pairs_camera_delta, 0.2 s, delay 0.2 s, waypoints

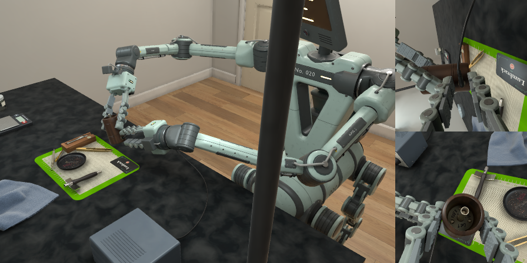R -258 -23 1052, -13 95 -29, -82 7 57, 49. L -208 16 1034, -75 1 66, 32 88 36, 22. Camera 644, -1 -86 -51

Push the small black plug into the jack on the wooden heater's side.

R: position x=+0 y=+0 z=+0 grip=-9 | L: position x=+10 y=-4 z=-14 rotation rx=-0.1 ry=+0.0 rz=+0.4 grip=-1
